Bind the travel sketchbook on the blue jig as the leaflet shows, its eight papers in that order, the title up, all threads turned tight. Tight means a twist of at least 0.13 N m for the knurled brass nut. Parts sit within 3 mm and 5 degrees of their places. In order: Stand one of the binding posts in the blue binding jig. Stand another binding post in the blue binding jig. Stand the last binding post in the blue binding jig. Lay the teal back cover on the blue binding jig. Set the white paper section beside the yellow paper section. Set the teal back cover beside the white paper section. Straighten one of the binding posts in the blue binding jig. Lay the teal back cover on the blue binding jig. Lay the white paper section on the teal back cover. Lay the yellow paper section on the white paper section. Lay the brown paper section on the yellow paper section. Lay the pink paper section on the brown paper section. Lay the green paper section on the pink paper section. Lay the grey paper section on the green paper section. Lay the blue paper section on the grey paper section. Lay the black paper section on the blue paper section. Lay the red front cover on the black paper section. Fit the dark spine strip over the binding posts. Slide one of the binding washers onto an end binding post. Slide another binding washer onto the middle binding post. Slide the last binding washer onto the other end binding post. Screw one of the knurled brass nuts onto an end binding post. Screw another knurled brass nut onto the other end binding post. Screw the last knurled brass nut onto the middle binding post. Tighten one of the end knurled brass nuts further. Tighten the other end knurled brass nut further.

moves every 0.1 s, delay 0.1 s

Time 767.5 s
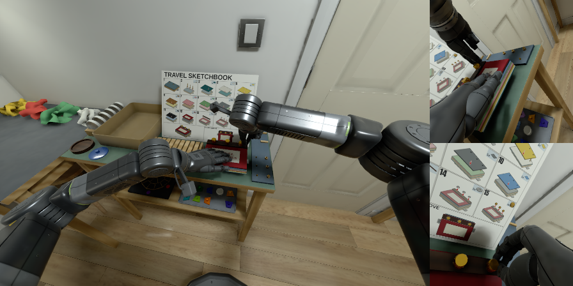C543 R530594350497600502553500585000t510544621i523556624m506554623r490543556l478542551e588547292 L495605319509599508423512438030t556396575i527357596m505347602r482355598l460377585e400586282 E504533

Rt507513493
R494498500499499501500t507507496i499495498m500499499r500499502l500499501
R491498500498498502500t505493501i500503500m500508502r500499503l501499503
R490498500t505482503i500509501m500514503r500498508l501497506
R492498500499496501500t506485504i500504501m500509503r500498505l501499505 Lm501520517
R493498499500481501500t508483504i500506501m500507501r500499503l500499503
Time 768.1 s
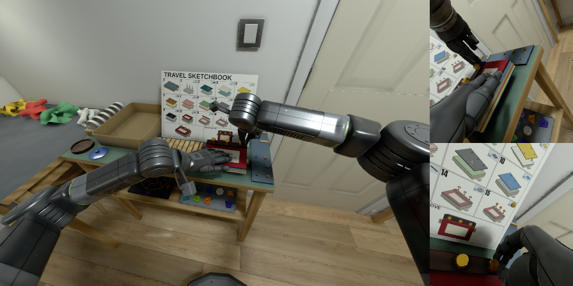C543 R529594351496600500553502585005t509540620i523560625m506561625r490542559l479540554e587547292 L494605319509599508423512438030t556396575i527357596m504347602r482355598l460377585e399586282 E504533

R498499499501463500500t506491502r500500502l500500502
R502500499502450500500t501498501m500501500r500500502e539505481 Lm500520518
R503500499502446500500t499502500r500500502l500500502
R502499499502445500500m501499500r500500502
